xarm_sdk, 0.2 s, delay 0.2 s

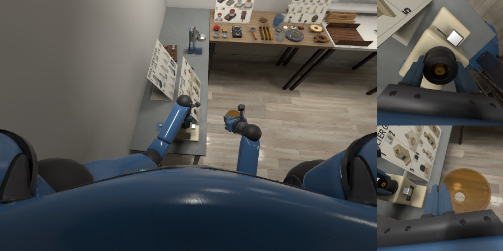R 451 -209 309, 68 19 -71, 27 -96 0, 4. L 480 23 196, 0 0 -100, -92 -39 0, 59. Base. Camera 92 0 988, 42 0 -91, 1 -100 0
right.set_servo_cartesian([451.4, -209.2, 309.3, -179.7, -45.0, 15.4])
right.set_gripper_position(38)
left.set_servo_cartesian([480.1, 23.2, 196.5, 179.8, 0.0, -66.8])
left.set_gripper_position(531)
base.move(0.0, 0.0, 0.0)

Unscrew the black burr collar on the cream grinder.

right.set_servo_cartesian([450.8, -209.3, 309.7, -179.8, -45.1, 15.5])
right.set_gripper_position(36)
left.set_servo_cartesian([480.4, 23.3, 199.2, 179.8, 0.0, -39.8])
left.set_gripper_position(430)
